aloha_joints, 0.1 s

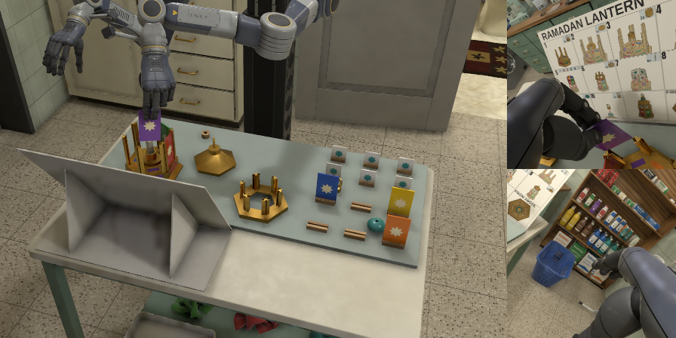R joints 96 32 -45 113 66 -79 -29, 421 -432 1004, 42 5 -90, 90 9 43, 96, tips 15 -12 123, 21 106 124, 4 106 125, -13 107 122, -28 104 102. L joints -9 93 -78 55 43 -99 94, 624 -47 1069, 14 -7 -99, -80 -60 -7, 0, tips 15 -41 124, 23 -52 126, 6 -53 124, -10 -43 56, -22 -42 51. Torso joints 569. Base. Camera 1598 583 1813, -73 -27 -63, -35 94 1
[-0.152, 1.625, -1.357, 0.957, 0.747, -1.730, 1.649, 0.00, 0.015, -0.041, 0.124, 0.023, -0.052, 0.126, 0.006, -0.053, 0.124, -0.010, -0.043, 0.056, -0.022, -0.042, 0.051, 1.671, 0.559, -0.777, 1.969, 1.150, -1.384, -0.501, 1.00, 0.015, -0.012, 0.123, 0.021, 0.106, 0.124, 0.004, 0.106, 0.125, -0.013, 0.107, 0.122, -0.028, 0.104, 0.102, 0.569, 0.000, 0.000, 0.000]

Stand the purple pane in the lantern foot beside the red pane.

[-0.145, 1.614, -1.347, 0.963, 0.745, -1.726, 1.678, 0.00, 0.023, -0.088, 0.091, 0.017, -0.026, 0.111, 0.004, -0.031, 0.110, -0.011, -0.043, 0.055, -0.021, -0.042, 0.050, 1.671, 0.559, -0.777, 1.969, 1.150, -1.384, -0.501, 1.00, 0.015, -0.012, 0.123, 0.021, 0.106, 0.124, 0.004, 0.106, 0.125, -0.013, 0.107, 0.122, -0.028, 0.104, 0.102, 0.569, 0.000, 0.000, 0.000]
